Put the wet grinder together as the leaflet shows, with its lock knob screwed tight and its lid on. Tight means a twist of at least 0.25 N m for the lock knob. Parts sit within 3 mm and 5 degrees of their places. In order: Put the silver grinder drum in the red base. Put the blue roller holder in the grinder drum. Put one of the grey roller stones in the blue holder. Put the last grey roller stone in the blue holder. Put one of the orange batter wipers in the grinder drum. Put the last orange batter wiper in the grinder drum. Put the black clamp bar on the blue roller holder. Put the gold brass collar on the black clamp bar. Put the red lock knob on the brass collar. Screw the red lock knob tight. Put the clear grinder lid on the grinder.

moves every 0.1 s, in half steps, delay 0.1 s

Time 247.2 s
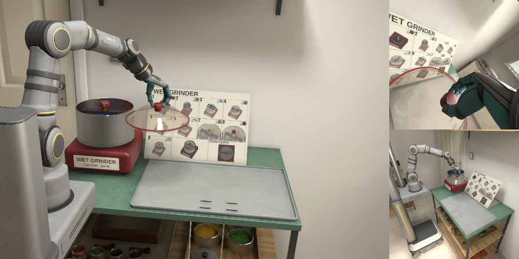C522 R472607570500600500594500534024t513520604i520556605m506557605e413544491

R392442565499476503500
R388458570499474503500
R385472573500474500500
R383478574500474500500
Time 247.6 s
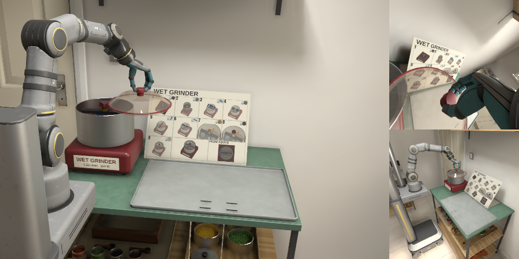C522 R455598581499600500589500546024t513520604i520556605m506557605e410544491

R379482574500474500500
R379484574500476500500
R382486572500478500500
R390500566501480502500
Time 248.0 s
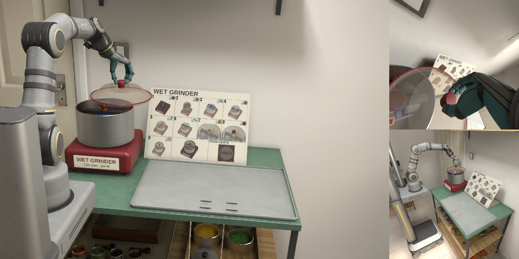C522 R436595593500600500582500557024t513520604i520556605m506557605e407546496

R405518559501484502500
R432540542
R459554526500494500500
R481554511
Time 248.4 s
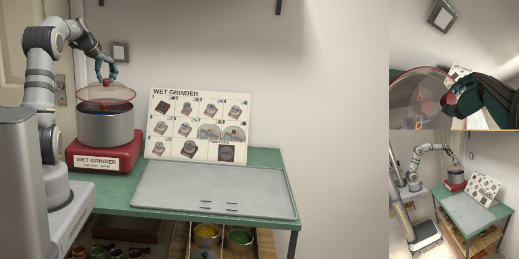C522 R421598602499600500577500564024t513520604i520556605m506557605e404550504

R495546503
R500528500
hold
R502504499
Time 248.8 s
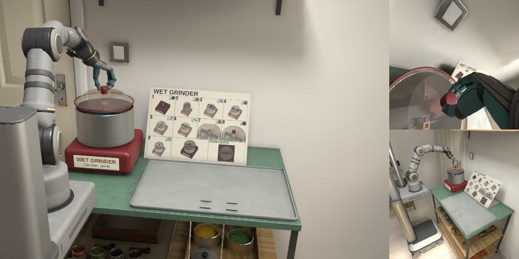C522 R420605602500600500576500565024t513520604i520556605m506557605e403551505

hold
hold
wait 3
R500502500
R501506502499500498500
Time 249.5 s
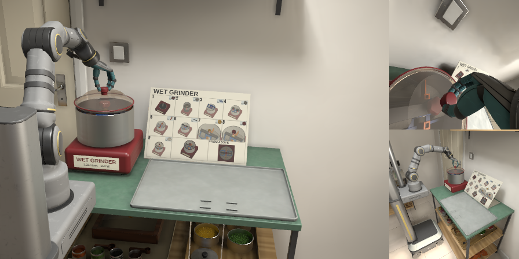C522 R420606602500600500576500565024t513520604i520556605m506557605e403551505

R501510502
R501512502
R500514500499500498500
R500512500
